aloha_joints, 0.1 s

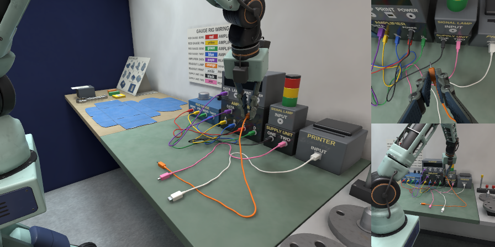R joints 47 37 38 89 -8 42 -34, 634 -143 164, 37 17 -91, 37 -93 -3, 12. Torso joints 304. Base. Camera 131 -537 355, 54 77 -35, 81 -58 -3
[0.827, 0.641, 0.672, 1.556, -0.145, 0.742, -0.601, 0.09, 0.304, 0.000, 0.000, 0.000]

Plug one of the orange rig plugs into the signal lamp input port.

[0.667, 0.674, 0.514, 1.431, -0.183, 0.729, -0.329, 0.00, 0.304, 0.000, 0.000, 0.000]
